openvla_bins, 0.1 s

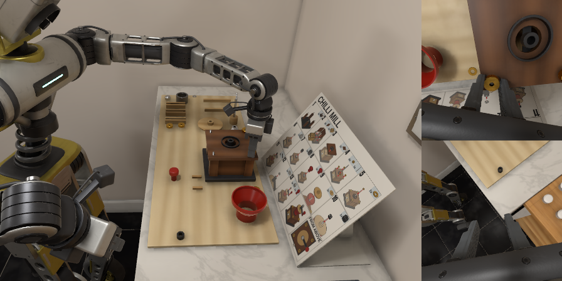R -186 175 572, 13 43 89, 93 25 -26, 42. L 125 29 971, -6 81 58, 27 -55 79, 24. Camera 706, 6 -81 -58

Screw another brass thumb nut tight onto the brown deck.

128 128 128 128 128 128 97 128 128 128 128 127 128 79
